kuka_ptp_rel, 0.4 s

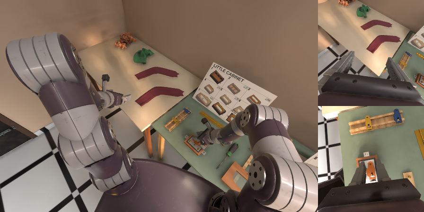R joints -2 22 68 80 105 27 18, 416 -81 74, 25 44 -86, 87 -49 0, 32. L joints 44 8 16 138 128 36 15, 396 366 311, 75 7 -66, 5 -100 -5, 94. Torso joints 793. Base. Camera 11 24 860, 56 19 -81, 32 -95 0

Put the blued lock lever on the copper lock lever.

R: PTP_REL {A1 -5.39, A2 17.59, A3 -22.60, A4 -4.90, A5 -15.21, A6 -2.57, A7 22.57}
L: PTP_REL {A1 0.05, A2 -0.09, A3 0.00, A4 0.10, A5 -0.02, A6 0.04, A7 -0.02}
